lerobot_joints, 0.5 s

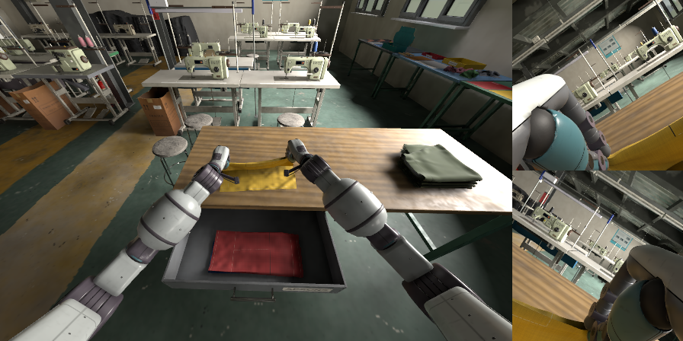R joints 47 33 -35 103 0 -44 45, 839 -165 921, 56 7 -82, 82 10 57, 0, tips 19 48 153, 30 58 154, 4 60 154. L joints 42 29 -34 107 -12 -52 50, 808 146 909, 58 -1 -82, -82 1 -58, 0, tips 20 -48 153, 30 -60 154, 4 -58 153. Torso joints 501. Base. Head 0 45. Camera 183 0 1472, 71 0 -71, 0 -100 0
{"right_j1.pos": 46.8, "right_j2.pos": 33.3, "right_j3.pos": -34.9, "right_j4.pos": 102.6, "right_j5.pos": -0.2, "right_j6.pos": -44.2, "right_j7.pos": 44.6, "right_grip.pos": 0, "right_thumb_x.pos": 19.3, "right_thumb_y.pos": 47.5, "right_thumb_z.pos": 153.4, "right_index_x.pos": 29.9, "right_index_y.pos": 58.4, "right_index_z.pos": 153.5, "right_middle_x.pos": 3.6, "right_middle_y.pos": 59.6, "right_middle_z.pos": 153.5, "left_j1.pos": 42.1, "left_j2.pos": 29.1, "left_j3.pos": -33.9, "left_j4.pos": 106.7, "left_j5.pos": -11.8, "left_j6.pos": -51.5, "left_j7.pos": 49.7, "left_grip.pos": 0, "left_thumb_x.pos": 19.9, "left_thumb_y.pos": -48.0, "left_thumb_z.pos": 153.2, "left_index_x.pos": 29.6, "left_index_y.pos": -60.3, "left_index_z.pos": 154.2, "left_middle_x.pos": 4.1, "left_middle_y.pos": -57.8, "left_middle_z.pos": 152.9, "t1.pos": 500.9, "forward.pos": 0.0, "left.pos": 0.0, "turn_left.pos": 0.0, "pan.pos": 0.0, "tilt.pos": 45.0}

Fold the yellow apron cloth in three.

{"right_j1.pos": 41.7, "right_j2.pos": 34.0, "right_j3.pos": -32.9, "right_j4.pos": 106.7, "right_j5.pos": -4.6, "right_j6.pos": -42.9, "right_j7.pos": 46.8, "right_grip.pos": 0, "right_thumb_x.pos": 26.0, "right_thumb_y.pos": 85.7, "right_thumb_z.pos": 135.5, "right_index_x.pos": 27.9, "right_index_y.pos": 35.8, "right_index_z.pos": 142.0, "right_middle_x.pos": 6.5, "right_middle_y.pos": 49.5, "right_middle_z.pos": 147.9, "left_j1.pos": 38.0, "left_j2.pos": 30.1, "left_j3.pos": -33.5, "left_j4.pos": 110.7, "left_j5.pos": -16.3, "left_j6.pos": -50.8, "left_j7.pos": 52.3, "left_grip.pos": 0, "left_thumb_x.pos": 26.2, "left_thumb_y.pos": -85.6, "left_thumb_z.pos": 135.1, "left_index_x.pos": 28.2, "left_index_y.pos": -36.2, "left_index_z.pos": 142.1, "left_middle_x.pos": 6.6, "left_middle_y.pos": -48.5, "left_middle_z.pos": 147.4, "t1.pos": 501.3, "forward.pos": 0.2, "left.pos": 0.1, "turn_left.pos": 0.0, "pan.pos": 0.0, "tilt.pos": 45.0}
